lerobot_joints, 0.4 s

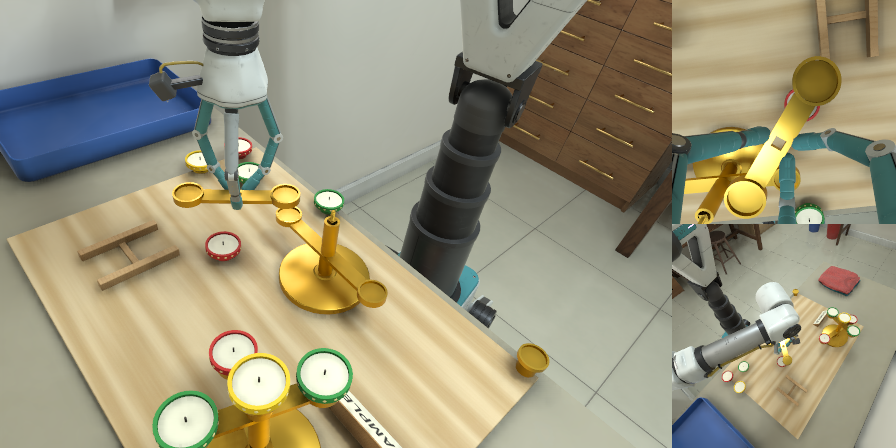R joints 86 44 -84 98 -94 91 12, 519 -141 146, 1 2 -100, -75 -66 -2, 19, tips 0 -21 199, 9 9 197, -10 9 197. Torso joints 351. Base. Camera 876 246 572, -63 -39 -67, -61 79 11
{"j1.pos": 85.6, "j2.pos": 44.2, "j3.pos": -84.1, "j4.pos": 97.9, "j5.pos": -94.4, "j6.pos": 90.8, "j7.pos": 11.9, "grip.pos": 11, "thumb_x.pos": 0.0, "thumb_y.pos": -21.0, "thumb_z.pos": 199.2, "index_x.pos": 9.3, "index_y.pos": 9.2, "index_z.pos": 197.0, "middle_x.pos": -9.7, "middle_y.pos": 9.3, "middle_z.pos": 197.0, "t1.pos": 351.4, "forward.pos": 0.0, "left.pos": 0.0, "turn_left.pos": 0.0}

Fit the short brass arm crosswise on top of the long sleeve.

{"j1.pos": 87.4, "j2.pos": 38.4, "j3.pos": -83.2, "j4.pos": 102.6, "j5.pos": -92.6, "j6.pos": 92.8, "j7.pos": 1.1, "grip.pos": 2, "thumb_x.pos": 0.0, "thumb_y.pos": -9.1, "thumb_z.pos": 195.6, "index_x.pos": 4.8, "index_y.pos": 2.6, "index_z.pos": 194.6, "middle_x.pos": -4.7, "middle_y.pos": 3.3, "middle_z.pos": 195.0, "t1.pos": 351.5, "forward.pos": 0.0, "left.pos": -0.1, "turn_left.pos": 0.0}
